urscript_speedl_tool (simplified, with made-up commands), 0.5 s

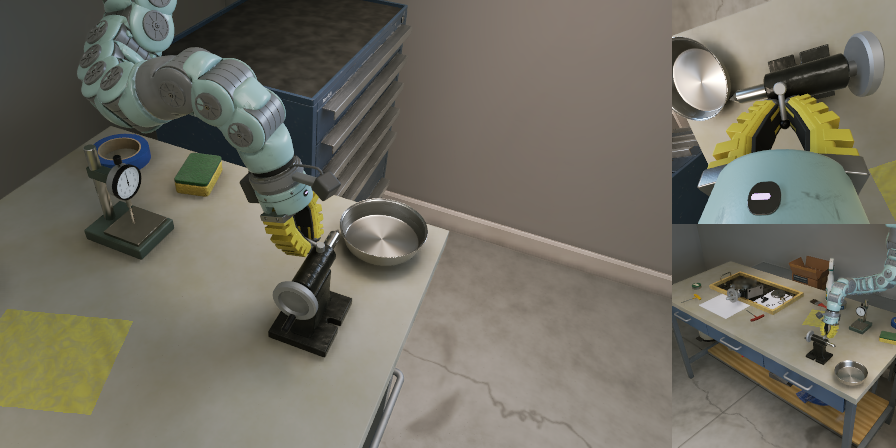R -20 511 546, 33 94 -11, -46 6 -88, 5. Camera 643, 3 66 75, 100 -5 0

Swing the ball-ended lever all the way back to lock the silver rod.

speedl(in_tool([0.002, 0.016, -0.001, -0.07, 0.02, -0.66]), a=5)
rq_move(255)
